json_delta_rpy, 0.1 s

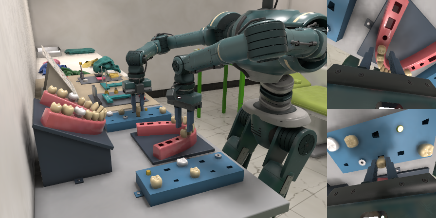R 468 -217 72, 0 0 -100, -100 0 0, 22. L 398 73 91, 0 -1 -100, 38 -93 1, 39. Base. Camera 799 886 469, -35 -88 -33, -92 38 -2

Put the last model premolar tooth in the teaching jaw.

{"right": {"position": {"x": -1.4, "y": 2.6, "z": 13.6}, "rotation": {"roll": 0.0, "pitch": 0.0, "yaw": 5.1}, "grip": 0.15}, "left": {"position": {"x": 12.3, "y": 14.3, "z": 2.5}, "rotation": {"roll": 0.0, "pitch": 0.0, "yaw": 5.0}}}
